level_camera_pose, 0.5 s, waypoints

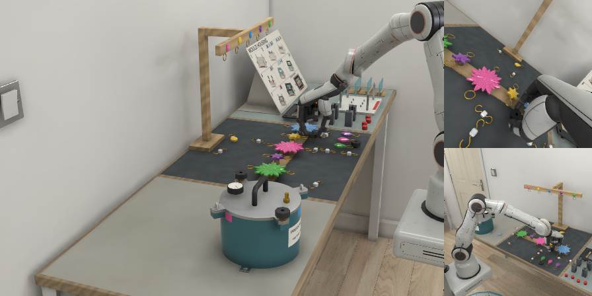R 304 749 1988, 0 100 0, -92 0 40, 15, tips 21 42 176, 21 92 178, 9 64 89, -14 60 80, -31 59 72. Base. Camera 790, -1 37 93, 100 3 0
R576687747500600500408500540015t500500500i500500500m500500500r500500500l500500500 B500500500

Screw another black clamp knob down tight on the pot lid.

R568671732500600500404500527000t500509499i501491498l501500500
